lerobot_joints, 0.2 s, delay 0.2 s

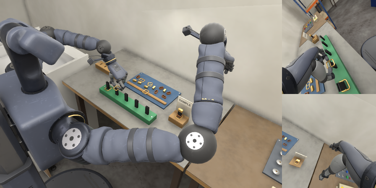R joints 118 54 -83 86 -95 89 -148, 579 -321 333, 0 0 -100, 100 0 0, 96, tips 15 -12 123, 21 106 124, 4 106 125, -13 107 122, -28 104 102. L joints 93 51 -93 114 107 -54 -27, 447 97 73, 0 0 -100, -10 100 0, 15, tips 18 -26 107, 17 -66 109, 6 -45 62, -10 -42 56, -22 -42 51. Torso joints 567. Base. Camera -74 -611 802, 53 54 -66, 73 -68 3
{"right_j1.pos": 118.0, "right_j2.pos": 54.4, "right_j3.pos": -82.9, "right_j4.pos": 86.4, "right_j5.pos": -95.2, "right_j6.pos": 89.4, "right_j7.pos": -148.2, "right_grip.pos": 100, "right_thumb_x.pos": 14.9, "right_thumb_y.pos": -12.0, "right_thumb_z.pos": 123.1, "right_index_x.pos": 21.1, "right_index_y.pos": 105.7, "right_index_z.pos": 124.2, "right_middle_x.pos": 3.9, "right_middle_y.pos": 106.3, "right_middle_z.pos": 125.3, "right_ring_x.pos": -12.5, "right_ring_y.pos": 106.7, "right_ring_z.pos": 121.6, "right_little_x.pos": -28.2, "right_little_y.pos": 104.4, "right_little_z.pos": 102.2, "left_j1.pos": 92.9, "left_j2.pos": 50.9, "left_j3.pos": -93.3, "left_j4.pos": 114.0, "left_j5.pos": 106.8, "left_j6.pos": -54.5, "left_j7.pos": -26.6, "left_grip.pos": 16, "left_thumb_x.pos": 17.6, "left_thumb_y.pos": -25.8, "left_thumb_z.pos": 106.7, "left_index_x.pos": 17.2, "left_index_y.pos": -66.3, "left_index_z.pos": 108.6, "left_middle_x.pos": 6.2, "left_middle_y.pos": -45.1, "left_middle_z.pos": 62.4, "left_ring_x.pos": -10.0, "left_ring_y.pos": -42.2, "left_ring_z.pos": 55.9, "left_little_x.pos": -22.1, "left_little_y.pos": -42.1, "left_little_z.pos": 50.7, "t1.pos": 566.9, "forward.pos": 0.0, "left.pos": 0.0, "turn_left.pos": 0.0}

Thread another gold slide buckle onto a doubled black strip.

{"right_j1.pos": 118.0, "right_j2.pos": 54.4, "right_j3.pos": -82.9, "right_j4.pos": 86.4, "right_j5.pos": -95.2, "right_j6.pos": 89.4, "right_j7.pos": -148.2, "right_grip.pos": 100, "right_thumb_x.pos": 14.9, "right_thumb_y.pos": -12.0, "right_thumb_z.pos": 123.1, "right_index_x.pos": 21.1, "right_index_y.pos": 105.6, "right_index_z.pos": 124.3, "right_middle_x.pos": 3.9, "right_middle_y.pos": 106.3, "right_middle_z.pos": 125.3, "right_ring_x.pos": -12.6, "right_ring_y.pos": 106.7, "right_ring_z.pos": 121.6, "right_little_x.pos": -28.2, "right_little_y.pos": 104.3, "right_little_z.pos": 102.2, "left_j1.pos": 90.1, "left_j2.pos": 51.0, "left_j3.pos": -94.4, "left_j4.pos": 114.0, "left_j5.pos": 104.4, "left_j6.pos": -52.3, "left_j7.pos": -27.3, "left_grip.pos": 0, "left_thumb_x.pos": 17.2, "left_thumb_y.pos": -28.9, "left_thumb_z.pos": 104.5, "left_index_x.pos": 18.1, "left_index_y.pos": -59.3, "left_index_z.pos": 105.7, "left_middle_x.pos": 6.3, "left_middle_y.pos": -44.4, "left_middle_z.pos": 63.2, "left_ring_x.pos": -10.5, "left_ring_y.pos": -41.7, "left_ring_z.pos": 56.5, "left_little_x.pos": -21.7, "left_little_y.pos": -42.1, "left_little_z.pos": 50.6, "t1.pos": 566.9, "forward.pos": 0.0, "left.pos": 0.0, "turn_left.pos": 0.0}
